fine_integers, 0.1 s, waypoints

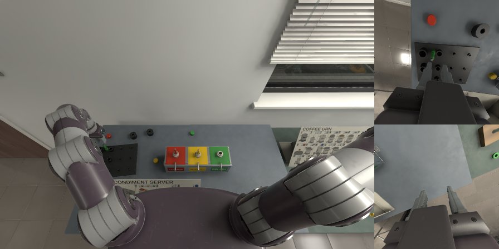R 179 -438 984, 1 -1 -100, -28 -96 0, 52. L 470 494 918, -1 -1 -100, 0 -100 1, 25. Base. Head 0 55. Camera 15 1 1734, 57 0 -82, 0 -100 0
17852,-43754,98414,31055,-4382,109,5212,46978,49434,91790,31347,53,-111,2518,0,0,0,14,9590

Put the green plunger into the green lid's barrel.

17844,-43748,98409,31052,-4380,135,5212,47167,50677,90871,31429,51,-73,2518,12,-3,-1,42,9605
